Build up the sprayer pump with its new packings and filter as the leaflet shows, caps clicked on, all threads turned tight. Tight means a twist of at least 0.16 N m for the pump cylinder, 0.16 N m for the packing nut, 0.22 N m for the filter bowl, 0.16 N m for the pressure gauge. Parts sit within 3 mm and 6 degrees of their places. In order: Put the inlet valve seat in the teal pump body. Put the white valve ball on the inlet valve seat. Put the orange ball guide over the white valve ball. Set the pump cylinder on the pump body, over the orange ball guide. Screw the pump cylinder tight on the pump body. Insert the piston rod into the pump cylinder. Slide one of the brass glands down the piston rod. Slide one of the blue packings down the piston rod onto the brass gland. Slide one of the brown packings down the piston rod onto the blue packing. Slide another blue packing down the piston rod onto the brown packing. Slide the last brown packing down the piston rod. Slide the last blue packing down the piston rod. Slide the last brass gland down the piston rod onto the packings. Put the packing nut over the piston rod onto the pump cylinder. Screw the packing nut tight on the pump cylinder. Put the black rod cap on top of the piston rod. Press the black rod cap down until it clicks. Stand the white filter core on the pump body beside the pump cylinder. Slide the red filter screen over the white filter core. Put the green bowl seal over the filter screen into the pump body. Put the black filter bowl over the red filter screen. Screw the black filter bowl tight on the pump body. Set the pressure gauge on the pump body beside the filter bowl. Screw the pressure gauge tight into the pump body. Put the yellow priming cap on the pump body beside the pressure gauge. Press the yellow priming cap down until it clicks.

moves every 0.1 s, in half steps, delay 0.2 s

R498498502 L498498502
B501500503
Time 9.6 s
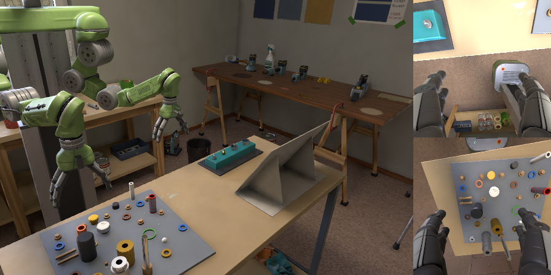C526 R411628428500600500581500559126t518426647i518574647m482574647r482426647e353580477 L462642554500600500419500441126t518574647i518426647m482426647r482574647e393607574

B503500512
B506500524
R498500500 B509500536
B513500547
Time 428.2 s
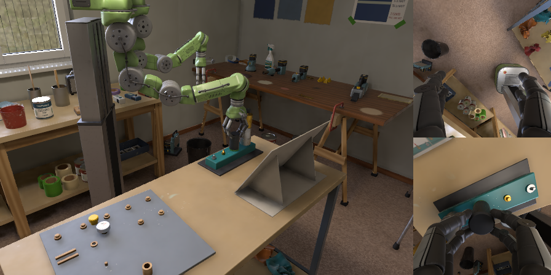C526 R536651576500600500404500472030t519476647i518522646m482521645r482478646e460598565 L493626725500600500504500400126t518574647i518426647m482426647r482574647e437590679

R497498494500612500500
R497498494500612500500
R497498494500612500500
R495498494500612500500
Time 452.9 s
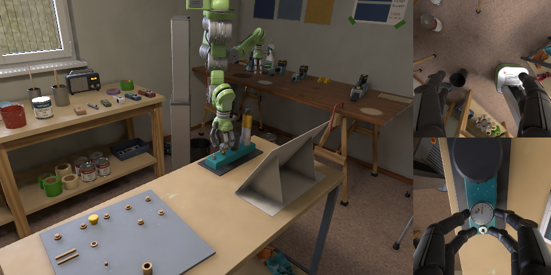C526 R520659560499600500567500426039t518473647i518528647m482519645r482483645e516620633 L595626800500600500503500400126t518574647i518426647m482426647r482574647e539591754

R494502499500518500500t500504499i500494499m500503501r500497501
R496502502500514500500
R498500502500508500500m500502500r500498500
Rm500501500r500499500
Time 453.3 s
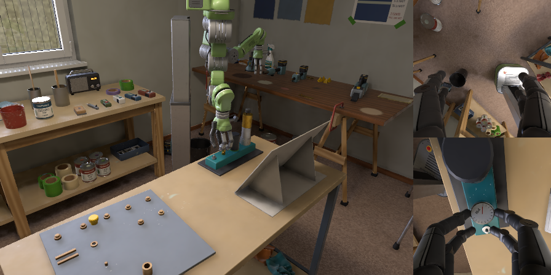C526 R519659560500600500556500417040t518473647i518529647m482522646r482479646e516620633 L595626800500600500503500400126t518574647i518426647m482426647r482574647e539591754

Rm500500499r500500499
Rt500506498i500490497m500497499r500503499
Ri500489497m500496499r500504499
Rt500507498i500488497m500495499r500504499
R498502498t500508498i500487497m500496499r500504499
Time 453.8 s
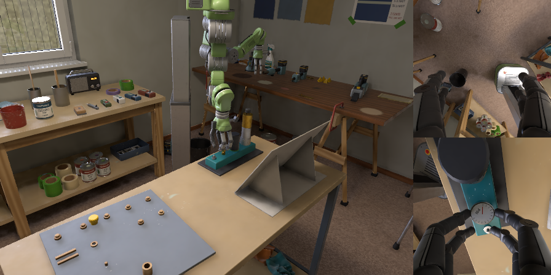C526 R519659560500600500553500415039t518473647i518529647m482522645r482479645e516620633 L595626800500600500503500400126t518574647i518426647m482426647r482574647e539591754

hold
Ri500489497m500499500r500501500
Rt500507498m500501500r500499500
Ri500490498m500502501
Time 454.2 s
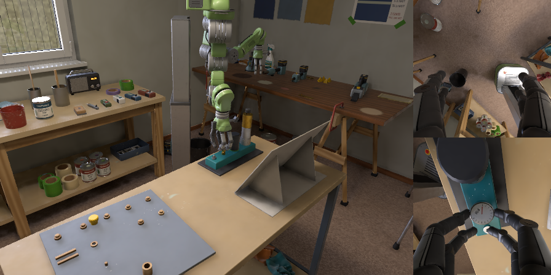C526 R519659560500600500553500416039t518473647i518528647m482518644r482483644e516620633 L595626800500600500503500400126t518574647i518426647m482426647r482574647e539591754

R498500500500502500500t500506499i500491499r500498501
R498500504500522500500t500507498i500490498m500501500r500499500
R495500508500550500500t500508498m500499499r500501500
R495502512500576500500r500501500
R497502514500592500500
R499500512500588500500
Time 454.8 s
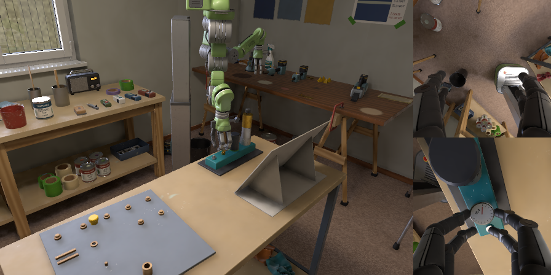C526 R519659561500600500538500408039t518473647i518528647m482519645r482482645e516621634 L595626800500600500503500400126t518574647i518426647m482426647r482574647e539591754

R501500510500576500500
R501500506500548500500
R500500502500520500500
hold
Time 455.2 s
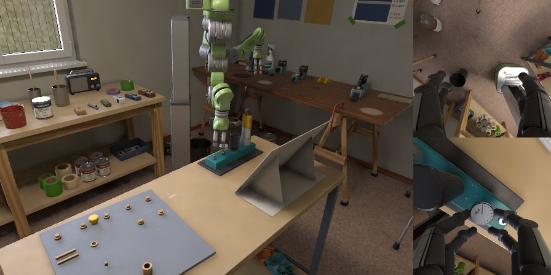C526 R519659564500600500479500402039t518473647i518528647m482518644r482482645e516622636 L595626800500600500503500400126t518574647i518426647m482426647r482574647e539591754

hold
R498502498t500504499i500494499
Rt500501500i500499500
R498500498500498500500t500499500i500501500m500501500r500499500
R498500498500492500500t500499500i500502500m500502500r500498500
R499502494500468500500t500498500i500502500m500503500r500497500
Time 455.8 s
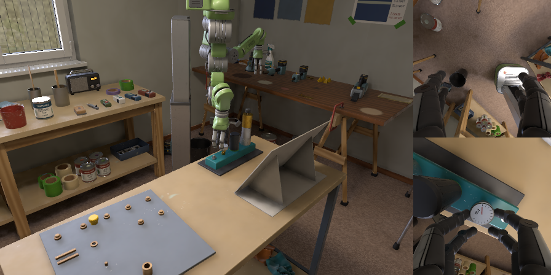C526 R519659564500600500470500405040t518472647i518528647m482518644r482482645e516622636 L595626800500600500503500400126t518574647i518426647m482426647r482574647e539591754

R497502490500440500500t500498500i500503500m500503500r500496500
R497500486500414500500t500494500i500505500m500509501r500489501
R499500486500400500500t500497500i500503500m500510502r500489502
R501500484500394500500m500509502r500490501
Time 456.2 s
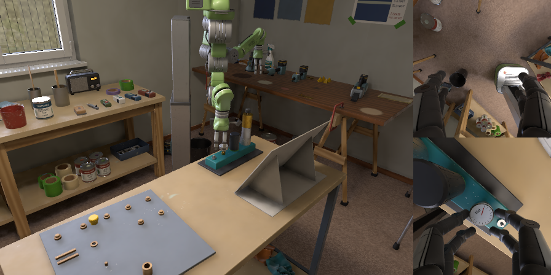C526 R519660562500600500500500400046t518470647i518531647m482522644r482479645e516622635 L595626800500600500503500400126t518574647i518426647m482426647r482574647e539591754

R505500484500392500500
R509500487500392500500m500503501r500497500
R511500489500392500500
R513500491500392500500
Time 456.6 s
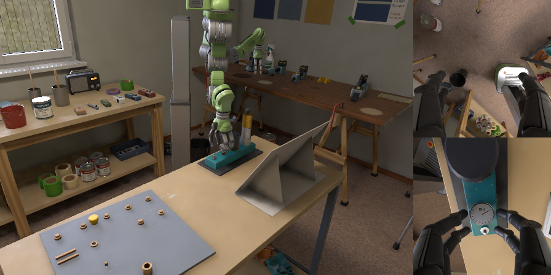C526 R520660559500600500570500428051t518467647i518533647m482531646r482468646e516620633 L595626800500600500503500400126t518574647i518426647m482426647r482574647e539591754

R513498493500394500500m500501500
R512500497500406500500
R510500499500422500500
R506500501500454500500
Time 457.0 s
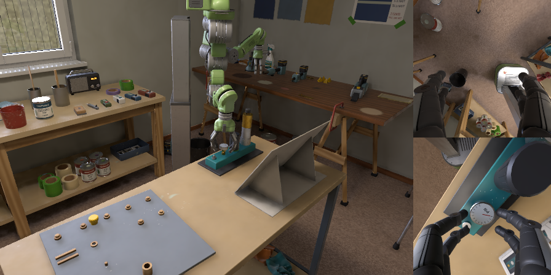C526 R523660558500600500600500497050t518467647i518533647m482532647r482467646e516618631 L595626800500600500503500400126t518574647i518426647m482426647r482574647e539591754

hold
R498500500500498498500
hold
R498500500500500500500
